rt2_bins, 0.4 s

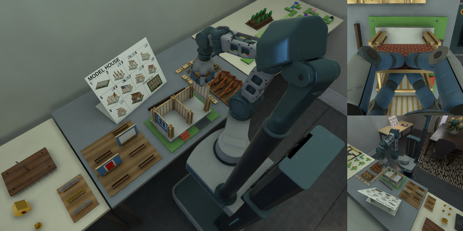R 393 -124 1011, -1 -2 -100, -72 70 -1, 9, tips 0 -14 156, 14 0 156, 0 14 156, -14 0 156. Base. Camera -103 470 1819, 44 -36 -82, -64 -77 0

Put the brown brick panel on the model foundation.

0 128 128 78 128 128 128 255 128 128 128 128 128 128 128 128 128 128 128 128 128 128 128
